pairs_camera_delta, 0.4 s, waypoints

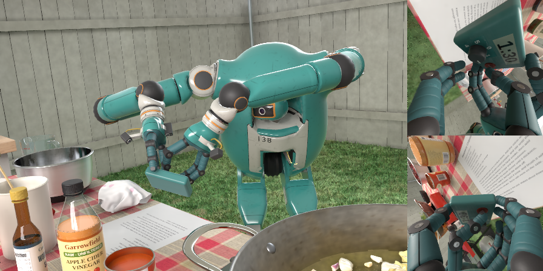R -107 91 949, 14 85 -51, 11 50 86, 74, tips 0 -49 145, 12 42 147, -12 42 147. L -71 93 979, -61 77 20, -70 -39 -60, 36, tips 0 27 146, 12 -25 147, -12 -26 147. Camera 401, -9 -98 -20

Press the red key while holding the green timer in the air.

R: position x=+0 y=-1 z=+0 rotation rx=-0.1 ry=+0.0 rz=-0.1 grip=-15 thumb thumb_x=+0 thumb_y=+29 thumb_z=-4 index index_x=+0 index_y=-22 index_z=-3 middle middle_x=+0 middle_y=-22 middle_z=-3 | L: position x=-2 y=+6 z=-3 rotation rx=-0.1 ry=-0.1 rz=+0.0 grip=+1 thumb thumb_x=+0 thumb_y=+0 thumb_z=+0 index index_x=+0 index_y=+0 index_z=+0 middle middle_x=+0 middle_y=+0 middle_z=+0
